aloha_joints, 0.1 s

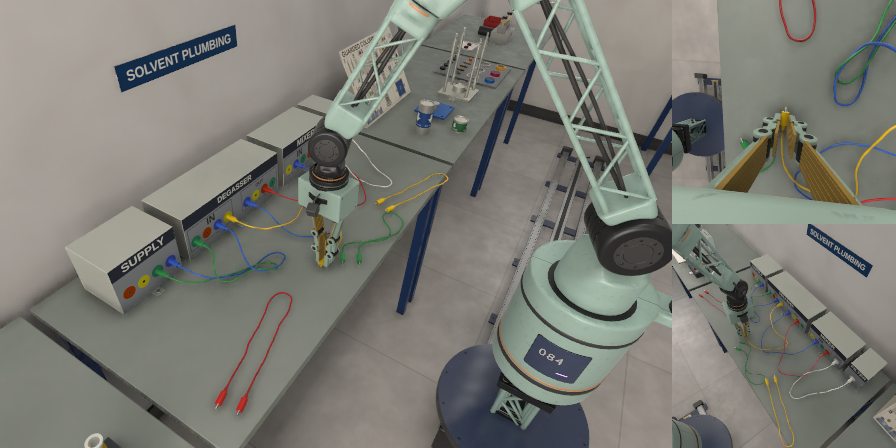R joints 70 34 120 0 26 -66, 256 -606 845, 0 0 -100, -7 -100 0, 12. Torso joints 41. Camera 959 -192 1651, -67 -37 -65, -52 85 5
[1.215, 0.587, 2.095, 0.007, 0.460, -1.153, 0.07, 0.041]

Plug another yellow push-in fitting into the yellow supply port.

[1.215, 0.568, 2.089, 0.007, 0.485, -1.153, 0.00, 0.041]
